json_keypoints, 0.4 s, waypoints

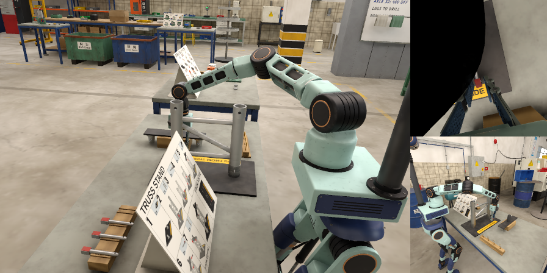R 520 -347 49, 0 8 -100, 100 -2 0, 30. Base. Camera 322 783 671, 7 -90 -42, -99 -10 4
{"arm": {"points": [519.2, -356.3, 168.4, 494.7, -346.4, 48.7, 544.4, -347.4, 48.8]}, "base": [0.0, 0.0, 0.000]}

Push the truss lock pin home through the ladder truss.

{"arm": {"points": [519.1, -384.9, 167.2, 494.3, -366.0, 48.7, 543.9, -366.8, 48.6]}, "base": [0.0, -0.1, 0.000]}
